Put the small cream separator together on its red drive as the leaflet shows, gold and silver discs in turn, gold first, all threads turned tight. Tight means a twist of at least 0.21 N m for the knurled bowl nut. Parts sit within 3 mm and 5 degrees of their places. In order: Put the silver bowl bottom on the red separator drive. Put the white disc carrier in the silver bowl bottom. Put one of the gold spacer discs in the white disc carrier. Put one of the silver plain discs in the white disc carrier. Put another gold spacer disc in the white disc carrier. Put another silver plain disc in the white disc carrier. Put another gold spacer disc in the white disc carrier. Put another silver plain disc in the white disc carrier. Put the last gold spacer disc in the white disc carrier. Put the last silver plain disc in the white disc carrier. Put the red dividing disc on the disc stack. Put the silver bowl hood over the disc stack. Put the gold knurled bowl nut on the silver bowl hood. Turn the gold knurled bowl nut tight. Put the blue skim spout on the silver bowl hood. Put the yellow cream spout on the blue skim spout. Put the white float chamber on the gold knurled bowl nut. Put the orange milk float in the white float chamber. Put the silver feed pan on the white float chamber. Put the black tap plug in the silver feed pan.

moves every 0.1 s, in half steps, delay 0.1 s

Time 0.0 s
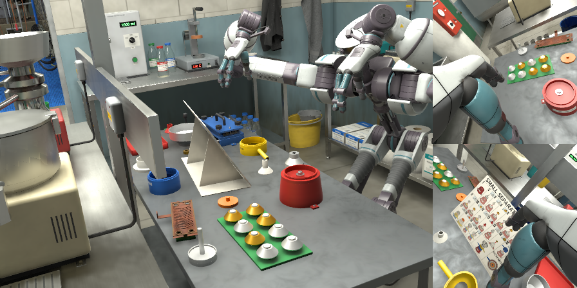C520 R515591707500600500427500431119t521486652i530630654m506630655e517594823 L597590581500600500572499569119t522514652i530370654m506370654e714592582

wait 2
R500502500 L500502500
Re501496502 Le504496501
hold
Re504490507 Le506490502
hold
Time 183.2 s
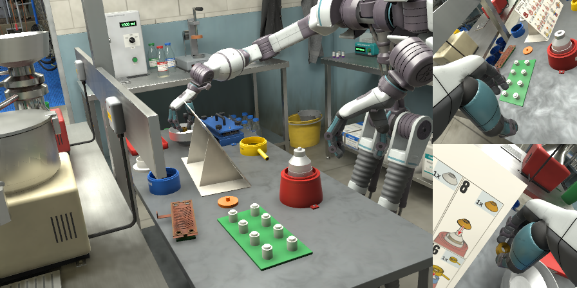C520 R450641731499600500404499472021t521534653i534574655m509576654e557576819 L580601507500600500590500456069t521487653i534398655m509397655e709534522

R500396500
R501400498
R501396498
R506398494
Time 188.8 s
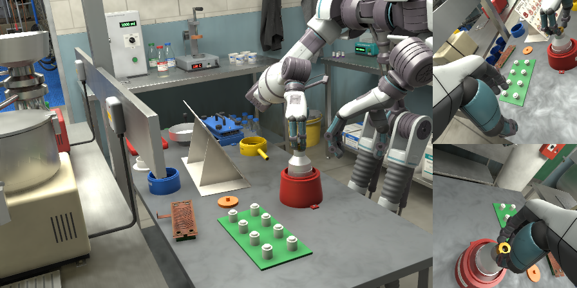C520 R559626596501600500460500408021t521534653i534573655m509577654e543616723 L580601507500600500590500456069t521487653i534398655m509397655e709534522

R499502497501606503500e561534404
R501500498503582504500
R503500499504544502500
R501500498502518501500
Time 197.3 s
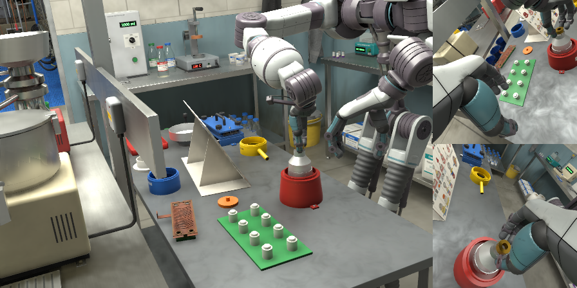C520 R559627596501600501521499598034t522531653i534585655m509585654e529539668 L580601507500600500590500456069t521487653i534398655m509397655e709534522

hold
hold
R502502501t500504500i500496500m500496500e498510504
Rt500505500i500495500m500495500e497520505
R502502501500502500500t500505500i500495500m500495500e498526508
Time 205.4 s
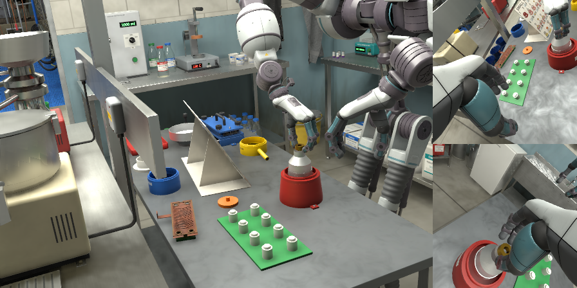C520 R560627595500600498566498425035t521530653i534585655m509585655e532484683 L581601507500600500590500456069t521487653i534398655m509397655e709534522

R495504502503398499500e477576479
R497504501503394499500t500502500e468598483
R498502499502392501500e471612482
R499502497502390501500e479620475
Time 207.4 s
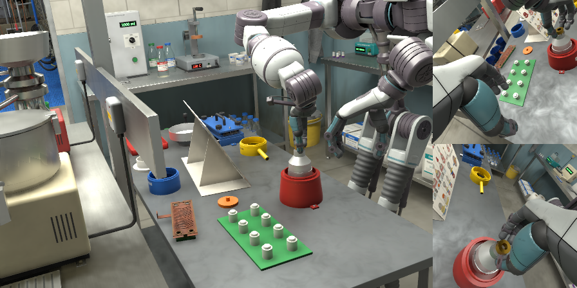C520 R559627596501600501521499598035t521530653i534585655m509585655e529537667 L580601507500600500590500456069t521487653i534398655m509397655e709534522

Re519436478
R500500500e522436476
Re525438475
Re528440474
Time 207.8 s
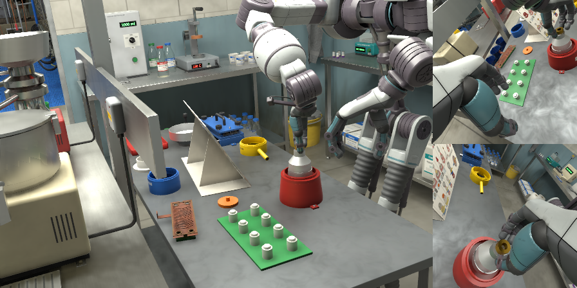C520 R559627596502600501521499598035t521530653i534585655m509585655e533523662 L580601507500600500590500456069t521487653i534398655m509397655e709534522

Ri500499500m500499500e530442473
Rt500504500i500496500m500496500
Rt500505500i500495500m500494500
R500500500500502500500i500495500m500494500
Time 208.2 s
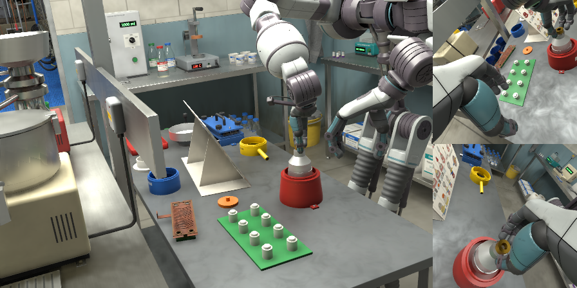C520 R559627596502600501521499598030t521532653i534583655m509583655e539512657 L580601507500600500590500456069t521487653i534398655m509397655e709534522

Rt500504500i500494500m500494500
R500500500500502500500t500504500i500499500m500494500
Rt500499500m500494500
R501502498500502500500t500501499i499497499m500499499
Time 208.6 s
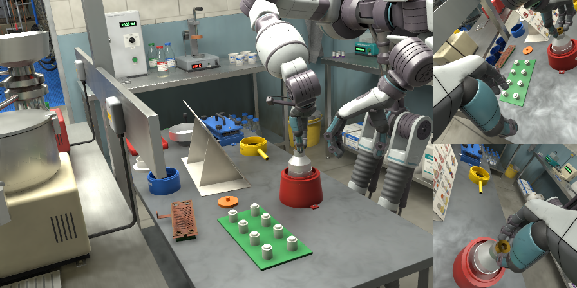C520 R559627596502600501522499597023t521535654i534580655m509576655e538513658 L580601507500600500590500456069t521487653i534398655m509397655e709534522

Rt501505499i499494499m500498499
R500502500500502500500t501510498i499493499m500498498
R500500500500502500500i499495499
R500500500500530500500i499494498m500497498
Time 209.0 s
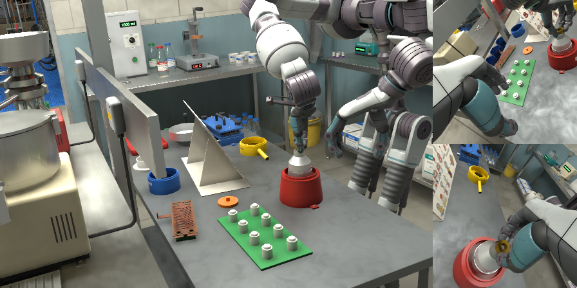C520 R559627596501600501524499597021t521536653i534579655m509575654e538513658 L580601507500600500590500456069t521487653i534398655m509397655e709534522

R500500500500572500500
R497500501500600500500t502509498
R497500501499608497500t502510498
R499500502499610497500t502511497i499493498m499496499e449500581
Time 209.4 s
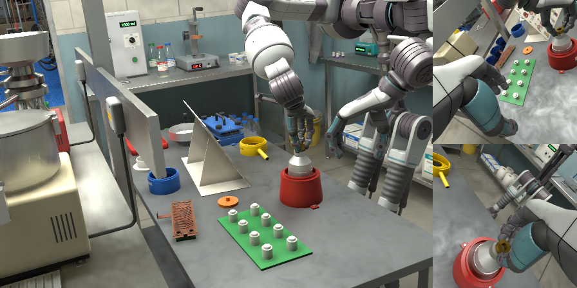C520 R559627595501600500569499572021t521536653i534579655m509575654e533515664 L580601507500600500590500456069t521487653i534398655m509397655e709534522

R499500502499612497500
R502500501499612497500
R502500501499610497500m500497499
R502498501498610499500e474450581
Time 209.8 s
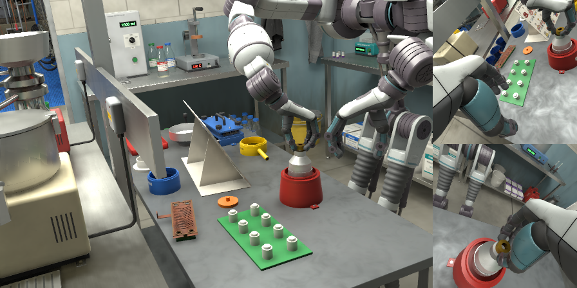C520 R559627595501600500600499500020t520536653i534578655m509574654e523514681 L580601507500600500590500456069t521487653i534398655m509397655e709534522

R502500501498610499500
R502498501498610499500
R504500502498610499500
R504500502498610499500
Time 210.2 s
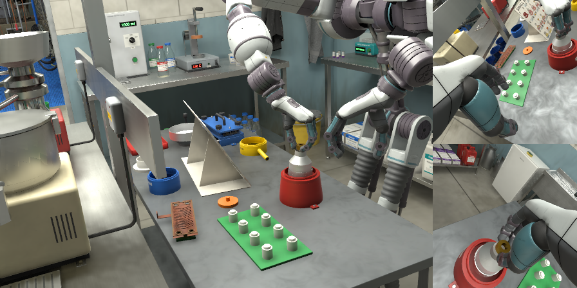C520 R559627595500600500570500429020t520536653i534578655m509574654e521500693 L580601507500600500590500456069t521487653i534398655m509397655e709534522

R504500500498610499500
R502500501500606500500
R501502503499596502500t505511498e565442435
R499502502501592503500e536484456
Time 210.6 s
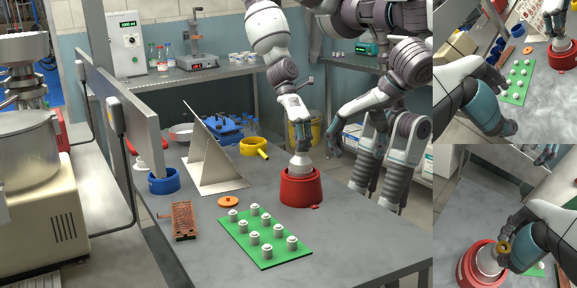C520 R559627595502600499501499400020t519536653i534577655m509574654e534480683 L580601507500600500590500456069t521487653i534398655m509397655e709534522

R498502504501592503500e503518479
R501502503501594503500e475554491
R501502503502596501500e450594505
R501502503504598502500e443624505
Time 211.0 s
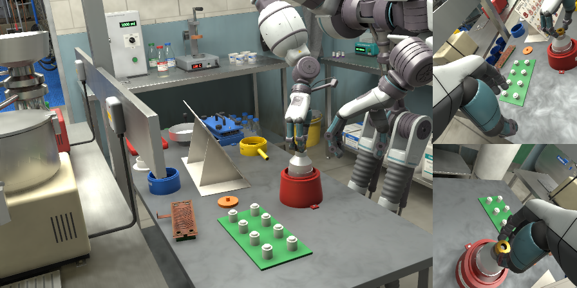C520 R559627595500600498438499421021t520535653i534578655m509574654e535483678 L580601507500600500590500456069t521487653i534398655m509397655e709534522

R501502503504598500500e454634493
R503500499502596501500e472632480
R503502499502592501500e484632475
R503500499502588501500e495626475
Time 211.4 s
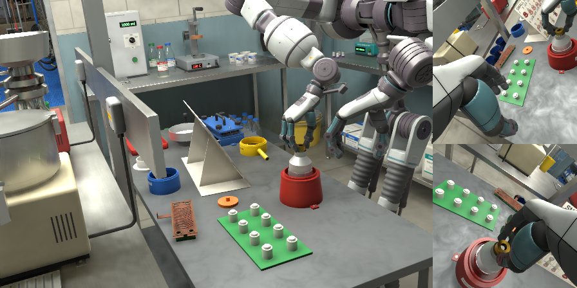C520 R559627596500600499402500480020t521535653i534578655m509574654e525509678 L580601507500600500590500456069t521487653i534398655m509397655e709534522

R503502499503586499500e502624476
R501500498502564501500e504600484
R501500498502530501500
R501500498
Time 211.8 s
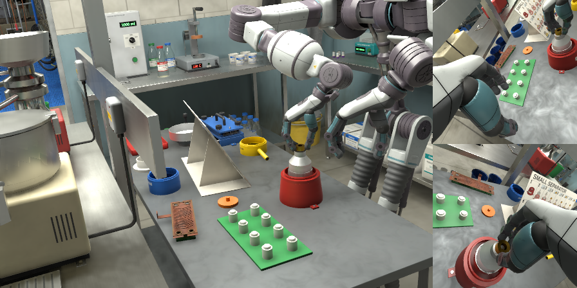C520 R559627596501600500405500531020t521536653i534578655m509574654e525533675 L580601507500600500590500456069t521487653i534398655m509397655e709534522

hold
Rm500498500
Rt502505499i499497499m500499500e499510502
Rt500499500i500499500m500500499e497520505
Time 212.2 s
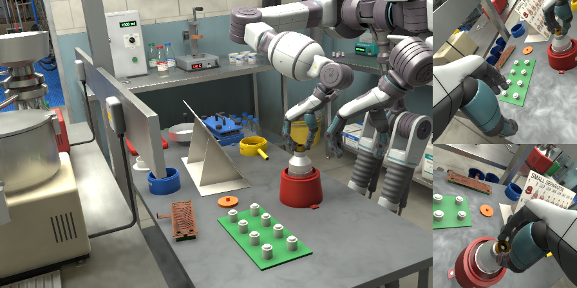C520 R559627596500600501405500532020t521536653i534578655m509574654e525534674 L580601507500600500590500456069t521487653i534398655m509397655e709534522

R500500500500498500500i500501500m500501500
Rt500499500
R501500498500470500500i500501500m500502500
R501502498500428500500t500499500i500502500m500502500e475476546
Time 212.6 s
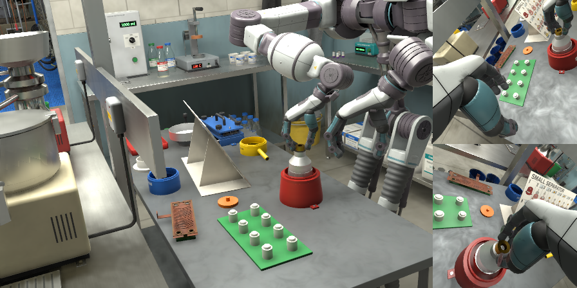C520 R559627596500600501404500529024t520534653i534580655m509575654e525536675 L580601507500600500590500456069t521487653i534398655m509397655e709534522

R500500500498400499500t500495500i500505500m500508501
R498500504498392499500i499506499m500512501
R498500504498390499500t501498500m500514502e466448593
R499500502498388499500i499501500m500507501e468446596
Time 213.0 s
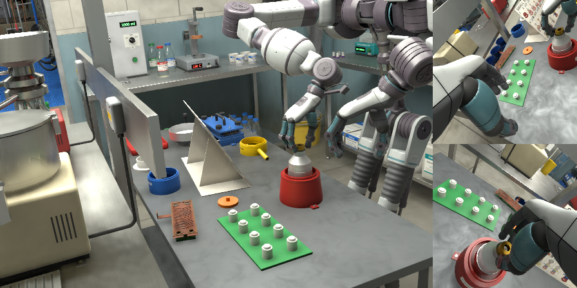C520 R559627595499600501408500460035t520530653i534585654m509584654e519530687 L580601507500600500590500456069t521487653i534398655m509397655e709534522

R500498500499390497500m501500500e474448595
R502500501497392496500m500497500e482452584
R499498502497400496500
R499500502497410496500e508426523
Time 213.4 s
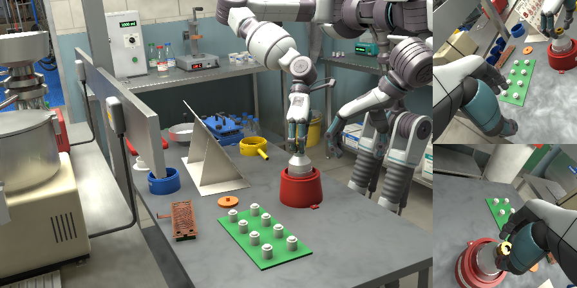C520 R559627595499600500464500407036t521530653i533586655m509586655e514518703 L580601507500600500590500456069t521487653i534398655m509397655e709534522

R500500500500418496500
R499498497499426497500e555368432
R497498496499432497500
R496500498499434497500
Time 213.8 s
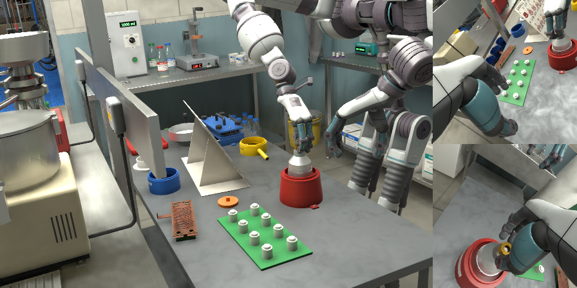C520 R560628596499600499521499402035t521530653i533586655m509586655e520498700 L580601507500600500590500456069t521487653i534398655m509397655e709534522

R495496497499434497500e584422395
R496498500501434498500e550472429
R495500504503436499500t500501500e521504457
R494502503503434499500e506522469
